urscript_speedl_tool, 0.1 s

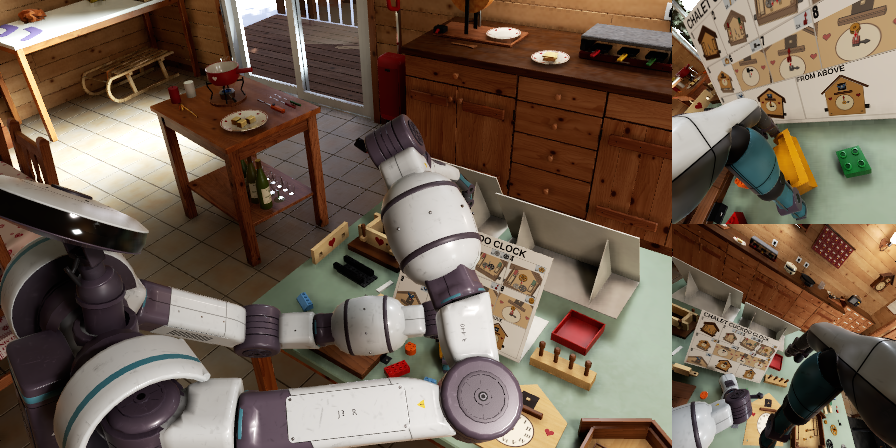R 137 727 1028, 0 100 0, 80 0 59, 119, tips 21 -14 152, 30 130 154, 6 130 155. L 185 1264 1166, 1 100 -1, -8 -1 -100, 75, tips 21 7 154, 21 -122 155, 8 -54 93. Base. Camera 1295, -5 58 82, 100 9 0

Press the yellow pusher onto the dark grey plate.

speedl(in_tool([0.000, 0.000, 0.000, 0.00, 0.00, 0.00]), a=5) # right
rq_move(0) # right
set_thumb([0.000, 0.000, 0.000]) # right
set_index([0.000, 0.000, 0.000]) # right
set_middle([0.000, 0.000, 0.000]) # right
speedl(in_tool([0.000, 0.000, 0.000, 0.00, 0.00, 0.00]), a=5) # left
rq_move(94) # left
set_thumb([0.000, 0.000, 0.000]) # left
set_index([0.000, 0.000, 0.000]) # left
set_middle([0.000, 0.000, 0.000]) # left
set_base([0.000, 0.000, 0.00])
